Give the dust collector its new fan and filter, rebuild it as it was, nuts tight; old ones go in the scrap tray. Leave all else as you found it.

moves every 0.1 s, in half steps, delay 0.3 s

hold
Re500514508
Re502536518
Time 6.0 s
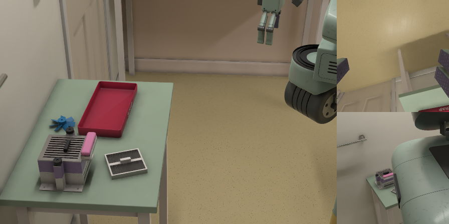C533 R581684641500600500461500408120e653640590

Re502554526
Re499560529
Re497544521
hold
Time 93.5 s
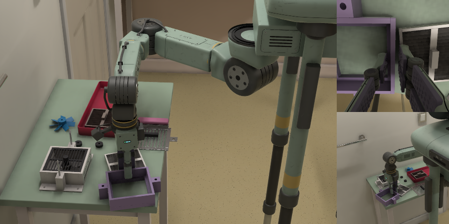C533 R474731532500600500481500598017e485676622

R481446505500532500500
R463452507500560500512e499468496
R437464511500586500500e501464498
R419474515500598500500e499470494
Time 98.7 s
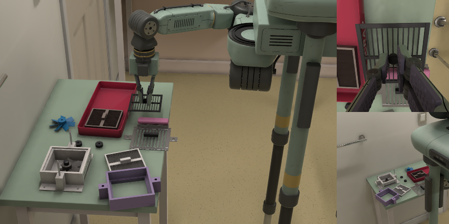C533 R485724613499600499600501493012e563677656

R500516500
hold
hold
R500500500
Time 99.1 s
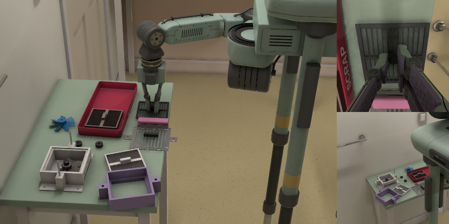C533 R488735618500600500600500493012e570682655

hold
hold
hold
R500500500500500500512
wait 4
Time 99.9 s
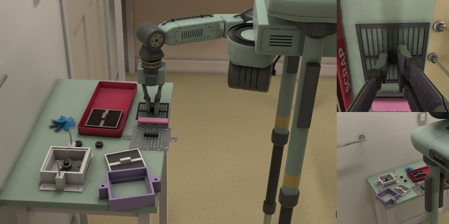C533 R488735618500600500600500493017e570682655

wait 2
R500498500
R500490500
R500476500
R494460493
R482450476
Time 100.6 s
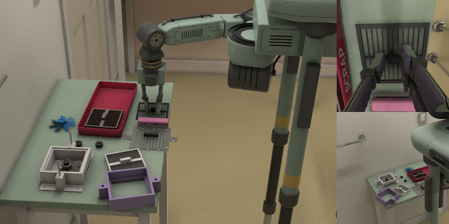C533 R488735618500600500600500493024e570682655

R463450449500500500503
R441458420e390464506
R426466401
R420472392
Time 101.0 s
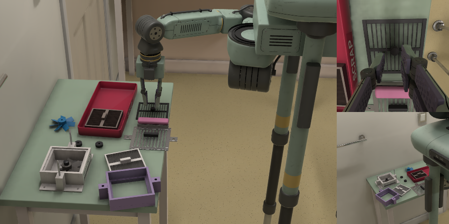C533 R486727615500600500600500493024e563677656

R417474388e351470472
R419474388e356466457
R419474388e361468443
R419474388e368474433
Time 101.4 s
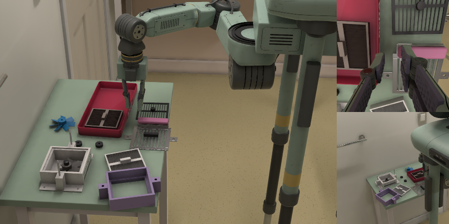C533 R471719594500600500600500493026e533670654

R417474388e376474423
R417474386e385476415
R420480392e401482413
R421488396e409484407
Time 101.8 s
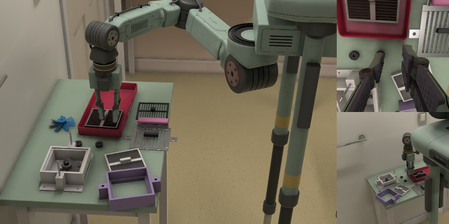C533 R456715574501600500600500493027e511665644

R433508411
R449538434
R465560459
R481562480
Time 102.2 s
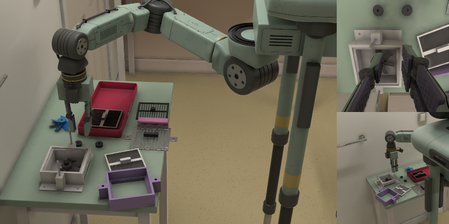C533 R440710551501600500600499493027e489661626

R493546496
R500526500
hold
hold
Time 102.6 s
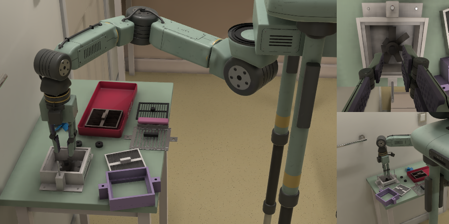C533 R432719541500600500600500493027e481665616

hold
hold
hold
R499500502
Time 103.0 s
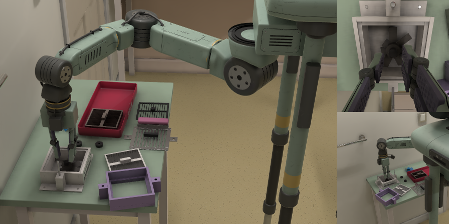C533 R432723540500600500600500493027e481667616

hold
R499500502
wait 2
R500510500e500494498
R502520500e500502500
R502524500
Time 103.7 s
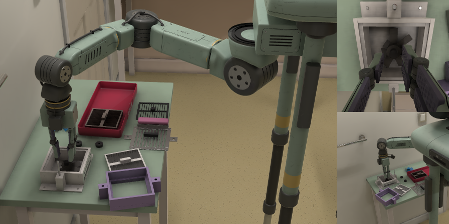C533 R432723541500600500600500493027e481667617

R500524500
R500520500
R500514500500500500473
hold
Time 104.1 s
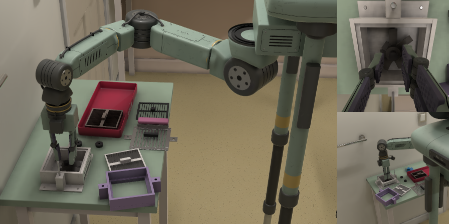C533 R432726541500600500600500493027e481668617

hold
hold
hold
hold
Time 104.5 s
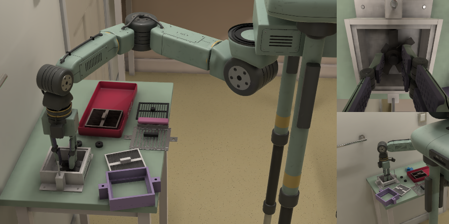C533 R432729541500600500600500493023e481670617

hold
hold
R500498500
R500492500
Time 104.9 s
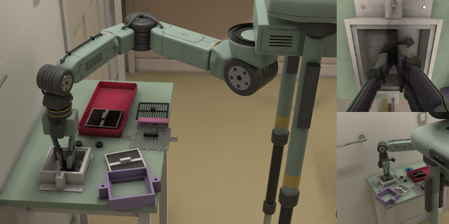C533 R432729541500600500600500493013e481670617

R500486500
R500478500
R500470500
R500458500
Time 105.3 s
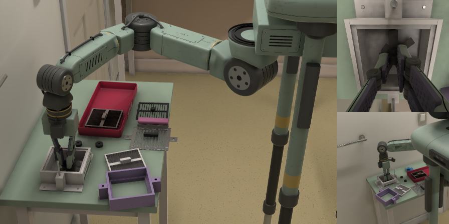C533 R432729541500600500600500493012e481670617

R500466500
R496452509e504468501
R492430525
R483432558
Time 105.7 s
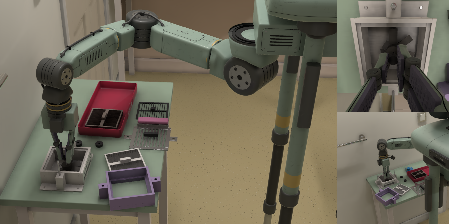C533 R432724541499600500600501493012e481668617

R474456587
R465494603e533498541
R466526605
R472568587
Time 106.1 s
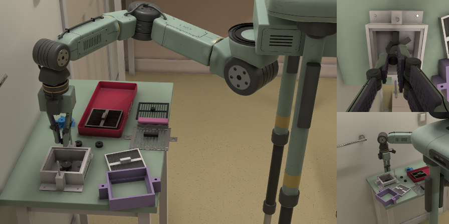C533 R429711549499600500600501493012e485661621

R480598561
R489602531e507548513
R495586514e506536509
R499558504
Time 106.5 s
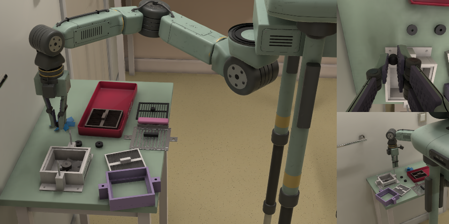C533 R423719568500600500600500493012e491668628

R500534500
R501518498
hold
R500500500
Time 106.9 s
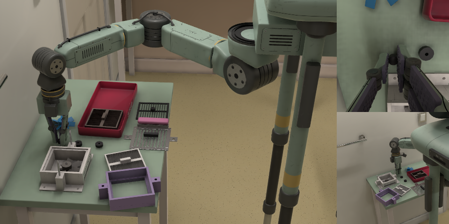C533 R422735571500600500600500493012e491674629

hold
R500500500500500500512
hold
hold
